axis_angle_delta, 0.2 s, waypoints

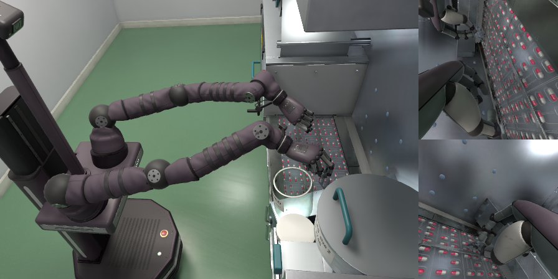R 944 -80 1016, 52 -20 -83, 77 -31 56, 1, tips 15 34 139, 24 49 140, 6 50 139, -9 36 57, -22 35 52. L 927 168 1011, 70 24 -67, -32 95 0, 15, tips 15 -20 121, 16 -65 123, 7 -35 80, -9 -32 71, -22 -32 63. Camera 707 -741 1822, -14 70 -70, 99 11 -9

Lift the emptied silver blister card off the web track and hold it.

right position: -1.7 1.0 0.0; rotation: 0.05 0.20 -0.98 5.1; gripper: 0.1; thumb: 0.1 1.2 -0.4; index: -0.2 -0.7 -0.3; middle: 0.0 -0.5 -0.2; ring: 0.0 0.0 0.0; little: 0.0 0.0 0.0
left position: 0.0 0.0 0.0; thumb: 0.0 0.1 0.1; index: 0.0 0.0 0.0; middle: 0.0 0.0 0.0; ring: 0.0 0.0 -0.1; little: 0.0 0.0 -0.1
